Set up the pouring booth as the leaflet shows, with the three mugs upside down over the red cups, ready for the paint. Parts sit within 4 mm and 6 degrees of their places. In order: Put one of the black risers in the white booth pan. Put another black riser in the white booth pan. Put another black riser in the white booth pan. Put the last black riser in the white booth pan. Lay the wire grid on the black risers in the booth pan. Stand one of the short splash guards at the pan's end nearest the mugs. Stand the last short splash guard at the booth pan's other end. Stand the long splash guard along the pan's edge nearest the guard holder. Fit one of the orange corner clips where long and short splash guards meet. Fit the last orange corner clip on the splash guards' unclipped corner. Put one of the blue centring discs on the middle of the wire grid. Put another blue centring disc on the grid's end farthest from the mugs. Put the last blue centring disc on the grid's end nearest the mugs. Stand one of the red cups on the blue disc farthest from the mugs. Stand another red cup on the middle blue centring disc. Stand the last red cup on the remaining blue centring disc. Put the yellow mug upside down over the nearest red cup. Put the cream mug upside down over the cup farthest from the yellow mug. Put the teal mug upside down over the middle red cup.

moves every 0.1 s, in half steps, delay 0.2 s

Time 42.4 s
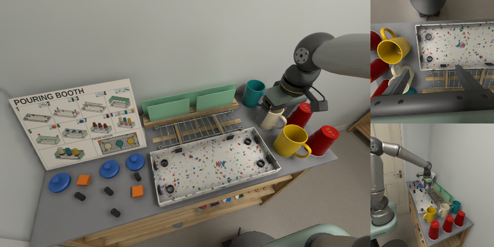C552 R561612340499600504406501467094e595524259

R401530472502494503493
R402528471502496503500
R401528472504496502493
R400528470504496502500
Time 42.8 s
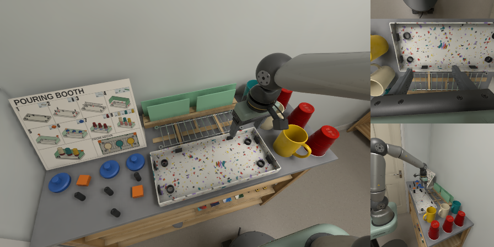C552 R539618334498600506407500464080e589525264

R401528472504496502493
R401528472504494502500
R401528472504494502493
R401528472
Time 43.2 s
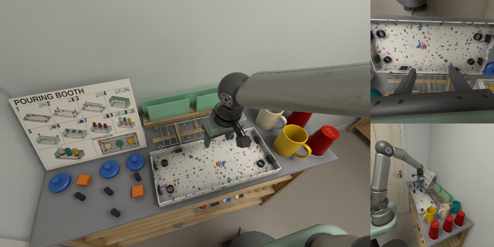C552 R517625327497600509408500461066e580528270

R401528472504496502492
R401530472504494502500
R402528471504494502494
R401528472504496502500
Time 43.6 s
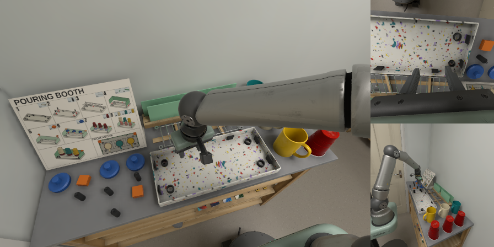C552 R495631321495599512409501458051e566533275

R400528470502496503493
R401528472502496503500
R401528472504496502500
R401530472504494502500
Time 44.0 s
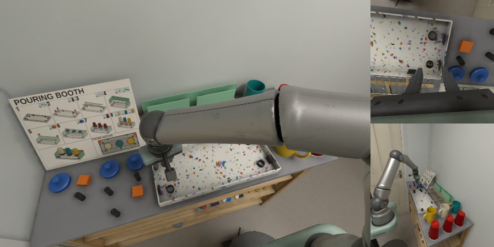C552 R473637315494599513411500455038e551542277

R401530472504494502500
R401528472504496502500
R402528471504496502500
R406528473502496503500
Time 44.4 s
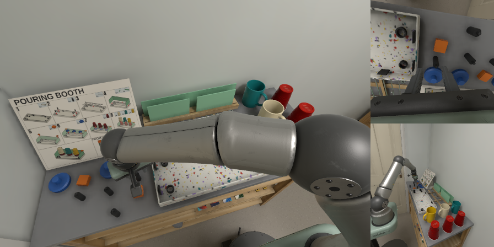C552 R451644308492598516413501451038e535555276

R415524477502496503500
R432520481502496503500
R449514486502498503500
R474506495
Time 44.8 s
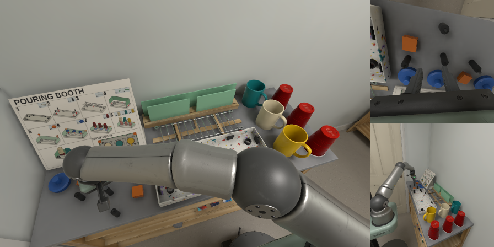C552 R431649303490598517414500449038e522571274

R492502498
hold
hold
R500520504502498499500
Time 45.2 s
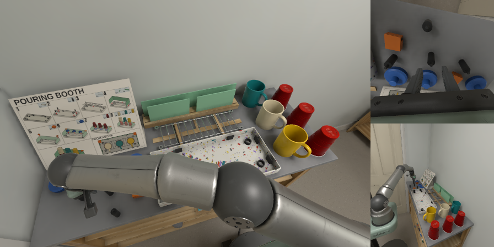C552 R426651301489598518414500449038e519575273

R500538507
R499548506
R498544504
R498538504
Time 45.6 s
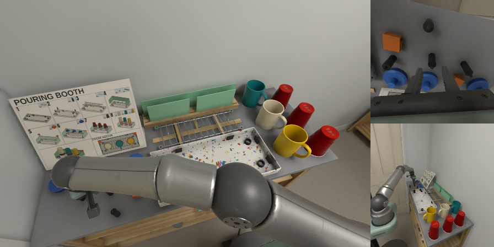C552 R426656302490598518415501448038e518577274

R497530502
R499522503
R498518501
R500510500
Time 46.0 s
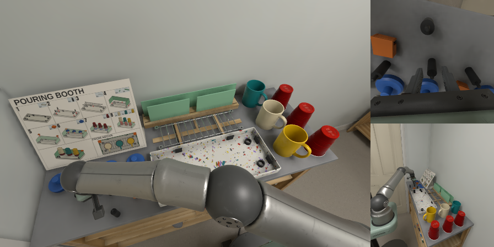C552 R426664303490598518415501448038e517581274

hold
hold
R500500500500500500478
hold
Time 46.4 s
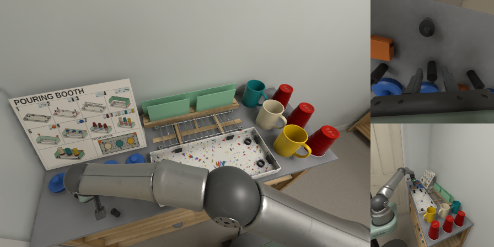C552 R426666303490598518415501448038e517581274

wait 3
R500500500500500500497
hold
hold
R512480500
R529460501
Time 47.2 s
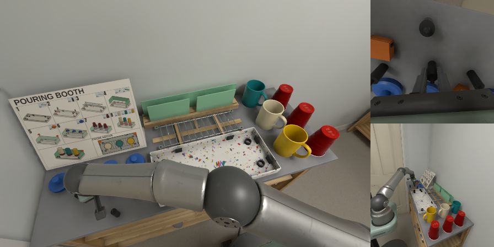C552 R426666303490598518415501448019e517581274

R555454501504500502500
R577462502508500505500
R592468504509500506500
R597474506508500505500
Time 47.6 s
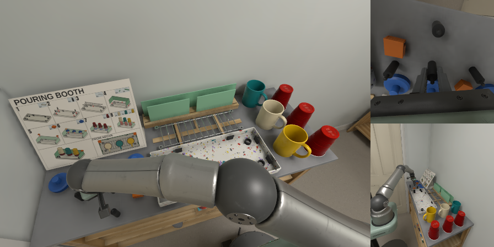C552 R434658303488597520415500448019e526565273

R601478504508500505500
R601480504509500504500
R601484504509500504500
R599494505509500504500
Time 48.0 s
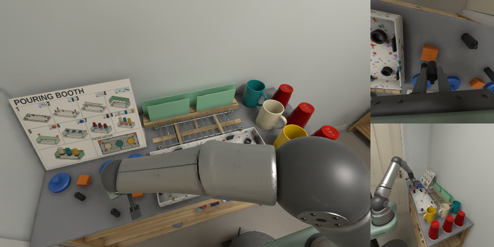C552 R456652304483595527415500448019e541546268

R594508503507502503500
R579522503507502503500
R552534501506500501500
R526536500506500501500
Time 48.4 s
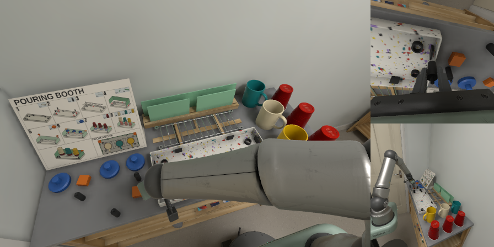C552 R477652305480592532415500448019e553537263

R508524502503500501500
R502508499
hold
hold
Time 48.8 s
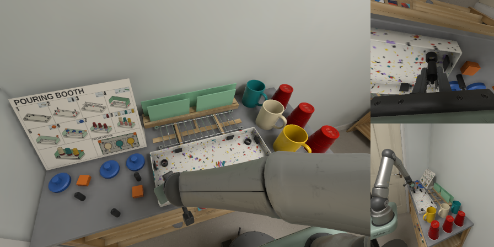C552 R482658305479591535415500448019e551538261

hold
hold
R500506500
R500512500
R500512500
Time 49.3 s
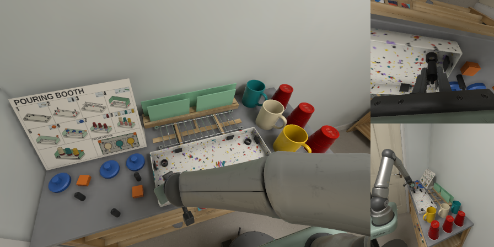C552 R482659305479591535415500448019e550538261

R500508500
hold
R501502497
R502502496
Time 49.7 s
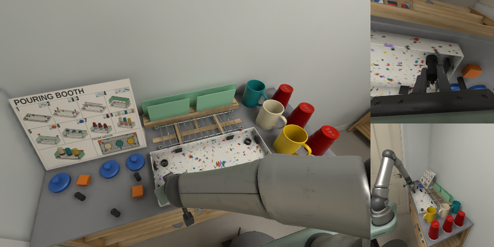C552 R482661305479591535415500448019e549539260

hold
R500504500491500494500
R499506503482500490500
R499506506477500486500
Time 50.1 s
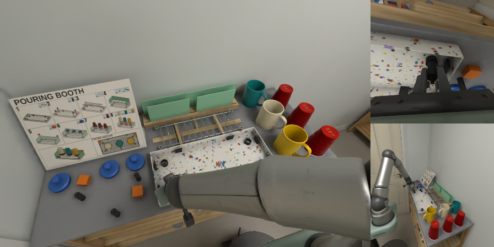C552 R482661305481592533415501448019e549539262

R498506504477500486500
R497508502483500492500
R498512501
R497512499
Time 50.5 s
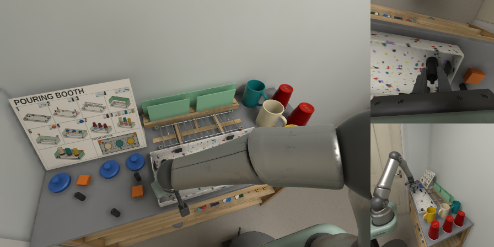C552 R482663306489598519415501448019e550542274

R500510500
R500506500
R500502500
hold
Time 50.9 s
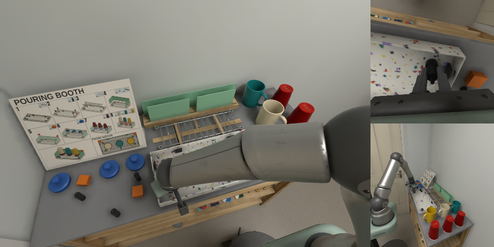C552 R482665306489598518415500448019e548543275

hold
R500500500500500500511
hold
hold
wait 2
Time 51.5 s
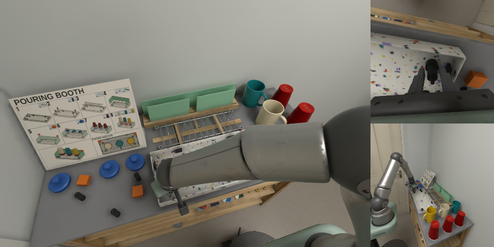C552 R482665306489598518415500448030e548543275

hold
R501478497
R500452496
R488438488
R470438481497500499503
R443456469492500495500
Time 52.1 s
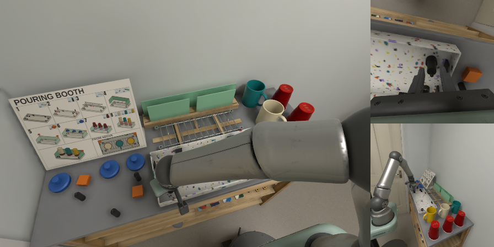C552 R481656305489598518415500448030e553539273

R423478463491500494500
R410496461490500492500
R410500461489500493504
R410504461490500495500
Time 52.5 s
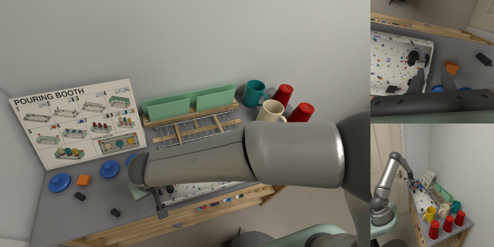C552 R466650297493599512415501448033e545545273

R412504460490500495500
R418504461490500495500
R427504470491500496500
R440504476493500497500
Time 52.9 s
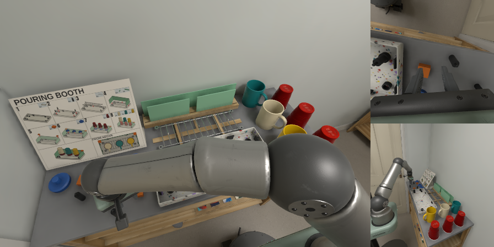C552 R446650288499600504415501448037e531558273

R456502482494500499500
R478500490
R493500497
hold
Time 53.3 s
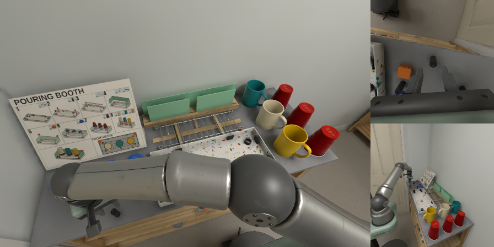C552 R437651284500600500415500448037e523568273

hold
R501518502
R502538499
R502548499
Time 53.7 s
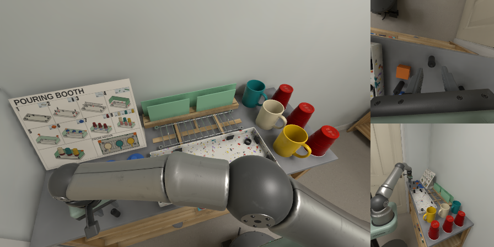C552 R437652284500600500415500448037e523568273

R500544500
R500536500
R500530500
R500524500
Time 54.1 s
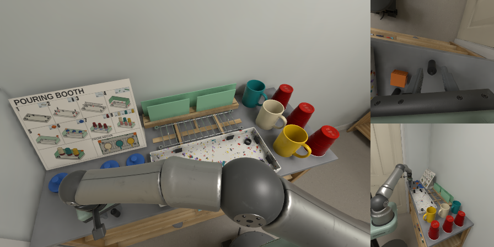C552 R437662284500600500415500448037e521572273

R498518501
R500510500
hold
hold
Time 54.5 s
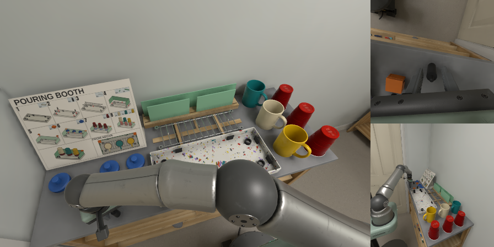C552 R437666284500600500415500448037e520573274

R500498500500500500479
hold
R500500500
hold
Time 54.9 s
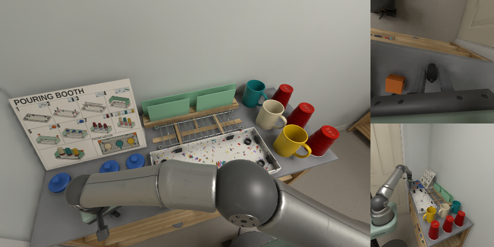C552 R437666284500600500415500448019e520573274

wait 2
R503472501
R509444504
R527424509
R548422517502502499500
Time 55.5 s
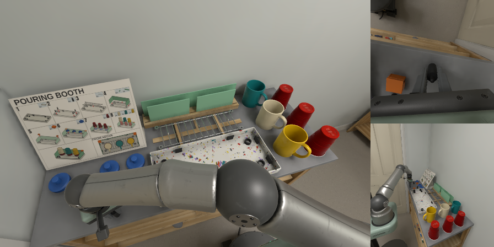C552 R437662284500600500415500448019e522570273

R574434525503504501500
R592454531504506502500e579416510
R601474534504506502500
R604490535503506501500
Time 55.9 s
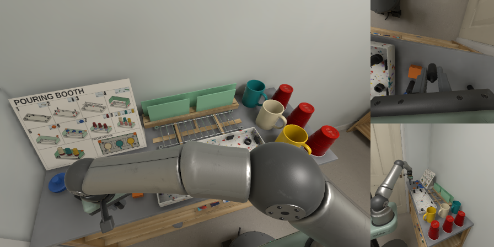C552 R450647289499600502414500450019e536553274

R604502535504506500500
R605508537506506501500
R604510535504506502500
R604512535503506501500
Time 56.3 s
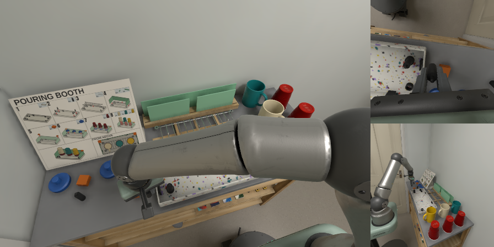C552 R473645296498600505411500454019e552540274

R604514535503506501500
R604514535504506500500
R604514535506506501500
R604514535504506502500
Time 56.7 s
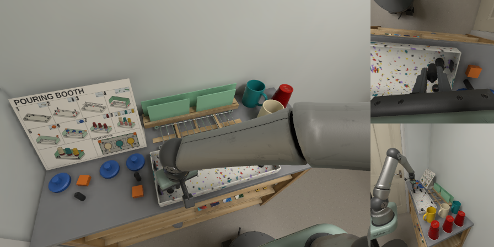C552 R496648304496600508409500458019e566533272

R605514537503506501500
R604514535504506500500
R604514535506506501500
R605512537506506501500
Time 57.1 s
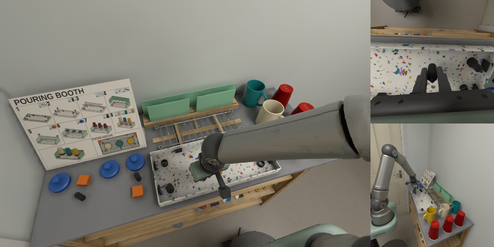C552 R519651312495599511408500462019e577528270

R605514537504506500500
R604514535504506500500
R604514535503506501500
R604514535503506501500
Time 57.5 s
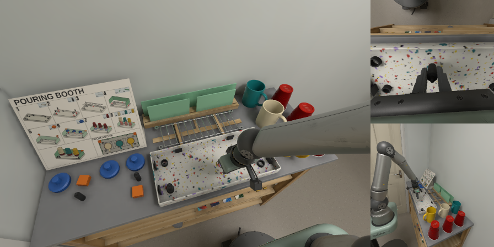C552 R542654320495599515406500466019e585526269

R601512534506506501500
R592510531506504501500
R574510525504504500500
R554508519
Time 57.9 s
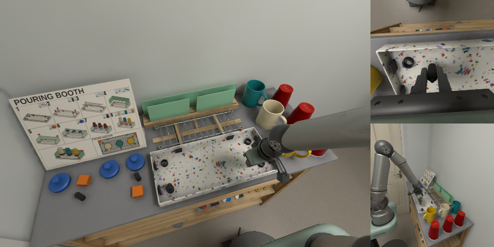C552 R564657327494598518405500470019e592526270

R529504508
hold
R500500500
hold
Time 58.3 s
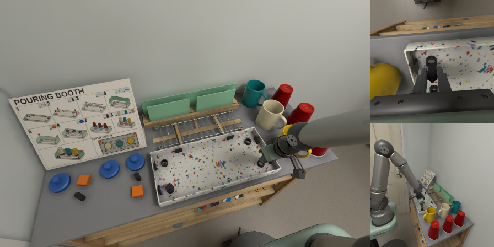C552 R574659330494598520404500472019e593526271

hold
R500502496503500501500
R500506493506500501500
R501508494
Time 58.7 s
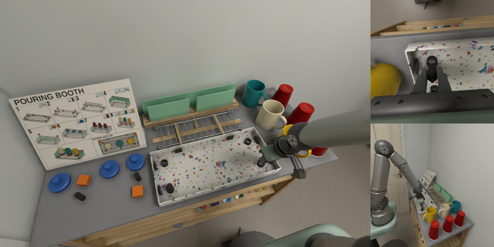C552 R574659330494598521404500472019e593526271

R500508500
R500504500
R501502497
hold
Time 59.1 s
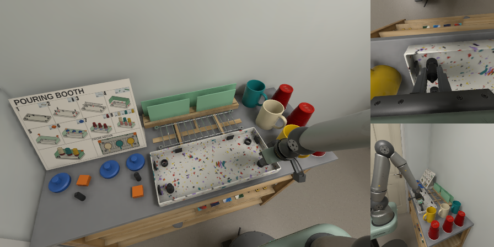C552 R574660330494597522404500472019e593526272

R501502497
R500502500489500497500
R499502503480500494500
R498502508474500492500
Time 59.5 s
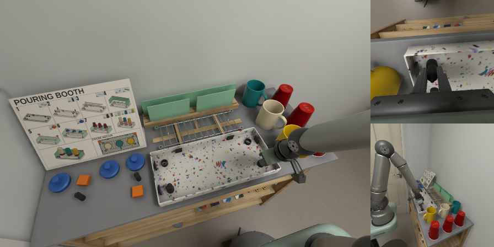C552 R574660329495598519404500472019e593526273

R499504506474500492500
R499508506483500496500
R499512503
R500516500
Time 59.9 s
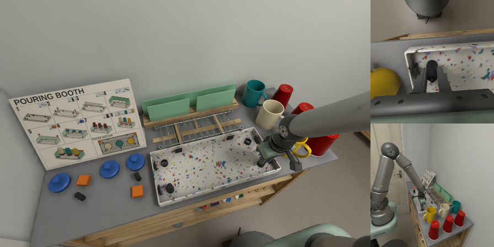C552 R574661330499600502404500471019e591528279

R500520500
hold
R501516497499500498505
hold
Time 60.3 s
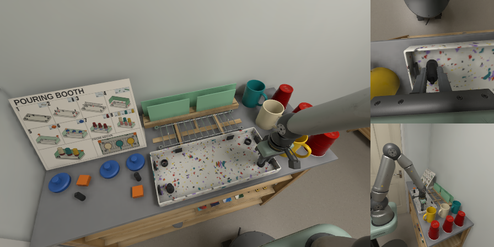C552 R574662331499600503404500471019e591529281

hold
hold
hold
R501498494503500501500
R501482494506500501500
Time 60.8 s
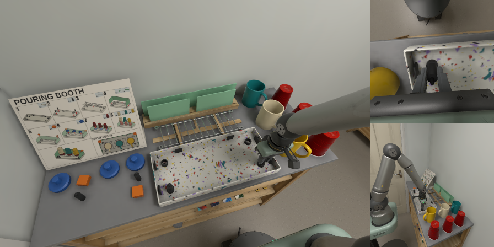C552 R574662331500600502404500471019e591529281

R501480497512500504500
R500488500520502506500
R499494503522502505500
R501496502518500506500
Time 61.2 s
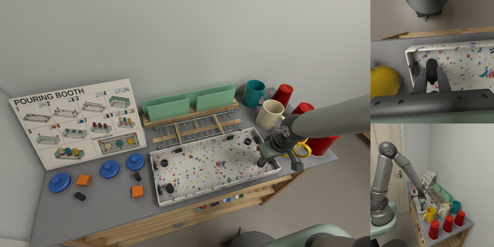C552 R574659330497599512404500472019e593527274

R501498502509500504500
hold
hold
hold
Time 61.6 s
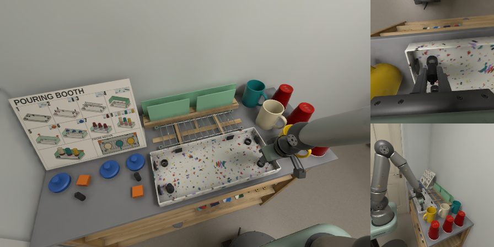C552 R574658331494598520404500472019e593526271

R498508501511500503500
R498516504518500506500
R499512503512500504500
hold
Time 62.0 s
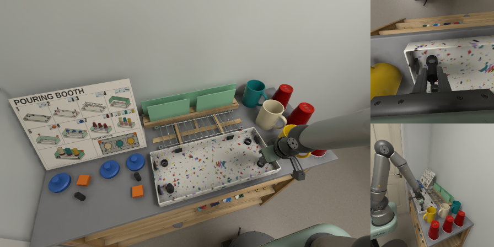C552 R574660331492596526404500472019e593526272

hold
R500484500
R500470500
R500476500503500501500
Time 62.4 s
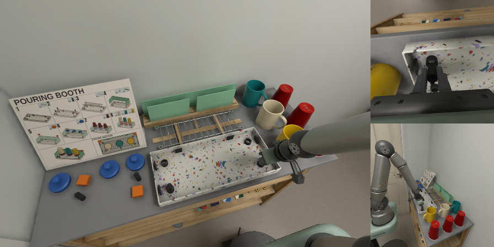C552 R574659331492596528404500472019e593526270

R498490501
hold
hold
hold
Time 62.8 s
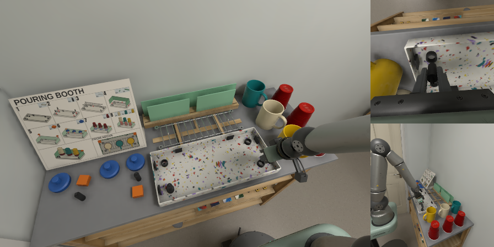C552 R573656331492595529404500472019e595525267

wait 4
R501508497497500499500
R502514496493500497500
R502516496492500498500
R501512497492500498500
R502506499
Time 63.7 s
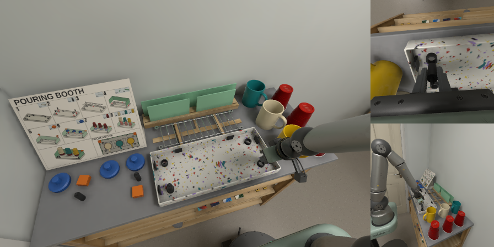C552 R574658331493596526404500472019e594525270

hold
hold
hold
R497506502
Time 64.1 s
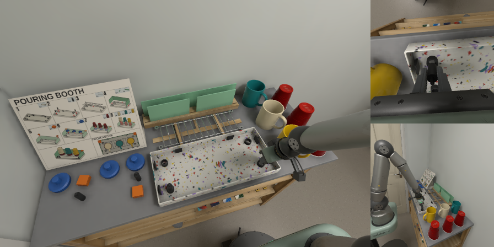C552 R574659331493597523404500472019e593526271

R497512502
R498512501497500499500
R500508500
R500504500500500500500
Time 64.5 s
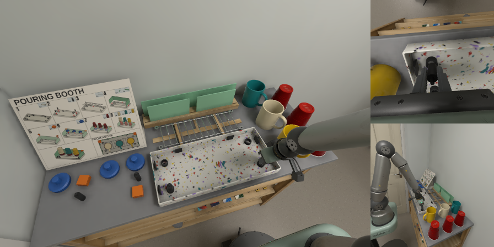C552 R574661331494597522404500472019e593526273

R501502497
hold
R501502497
R500502500492500498500
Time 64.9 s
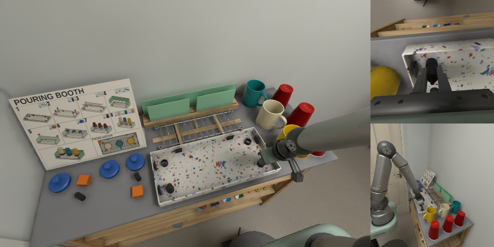C552 R574662331494597523404500472019e592527274

R500504500485500495500
R498506501481500495500
R498508501481500495500
R500512500
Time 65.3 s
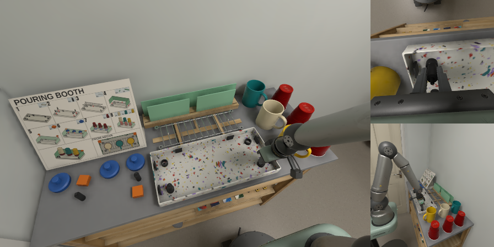C552 R574662331496599514404500472019e592527277

R500514500
R500512500
R500512500497500499500
hold
